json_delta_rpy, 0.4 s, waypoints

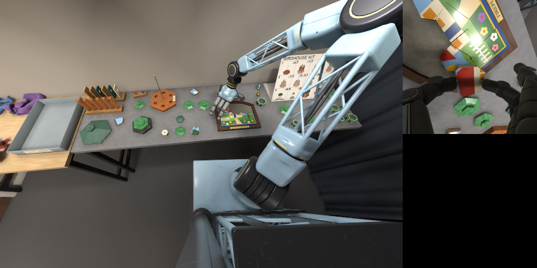R 570 38 67, -15 16 -97, -75 62 22, 44, tips 0 -35 158, 30 95 176, 0 32 161, -30 95 176. Base. Head -2 63. Camera 3 202 803, 45 -1 -89, -3 -100 0

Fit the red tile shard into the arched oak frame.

{"arm": {"position": {"x": 8.2, "y": -90.2, "z": -18.1}, "rotation": {"roll": 0.7, "pitch": 0.2, "yaw": 33.2}, "grip": 0.19, "thumb": {"thumb_x": 0.0, "thumb_y": 3.8, "thumb_z": -1.2}, "index": {"index_x": 0.0, "index_y": -0.4, "index_z": 0.2}, "middle": {"middle_x": 0.0, "middle_y": -6.2, "middle_z": -2.8}, "ring": {"ring_x": 0.0, "ring_y": -0.2, "ring_z": 0.1}}, "head": {"pan": 0.1, "tilt": 0.0}}
